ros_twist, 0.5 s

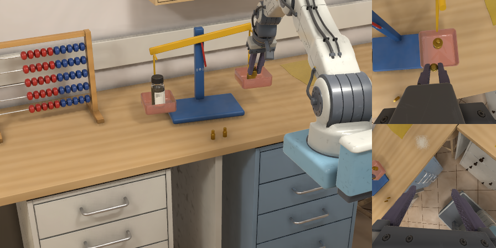R 583 -240 363, 36 -7 -93, -77 -59 -26, 80. L 939 30 161, 43 -7 -90, -15 -99 1, 17. Camera -648 896 916, 82 -33 -46, -38 -93 -2

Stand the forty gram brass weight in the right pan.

right_twist: {linear: {x: 0.000, y: 0.000, z: 0.000}, angular: {x: 0.00, y: 0.00, z: 0.00}}
right_gripper: {position: 0.080}
left_twist: {linear: {x: 0.021, y: -0.016, z: -0.003}, angular: {x: 0.01, y: 0.00, z: 0.00}}
left_gripper: {position: 0.000}
